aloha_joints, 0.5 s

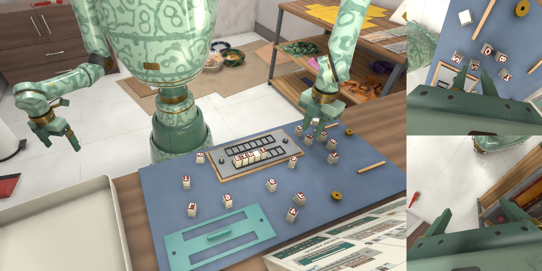R joints 6 -1 12 101 134 127 123, 366 -303 2, 0 0 -100, 0 100 0, 110. L joints 53 98 -98 108 -115 47 142, 222 533 72, 0 0 -100, 65 76 0, 32. Torso joints 374. Base. Camera 829 348 585, -70 -19 -69, -22 97 -5
[0.921, 1.718, -1.713, 1.888, -2.004, 0.821, 2.475, 0.29, 0.099, -0.017, 0.209, 1.766, 2.341, 2.210, 2.146, 1.00, 0.374, 0.000, 0.000, 0.000]

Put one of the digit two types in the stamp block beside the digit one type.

[0.895, 1.653, -1.746, 1.824, -2.007, 0.753, 2.517, 0.29, 0.099, -0.016, 0.209, 1.766, 2.341, 2.210, 2.146, 1.00, 0.374, 0.000, 0.000, 0.000]
